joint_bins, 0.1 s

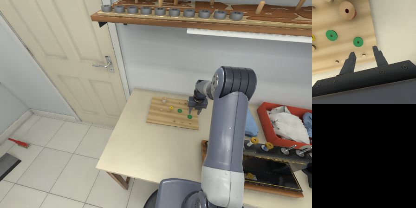R joints -3 56 70 0 55 0, 597 23 80, -1 -1 -100, 5 -100 1, 46. Torso joints 542. Base. Camera 19 169 766, 65 13 -75, 20 -98 0

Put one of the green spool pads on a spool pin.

127 130 126 128 128 129 107 128 128 128 128
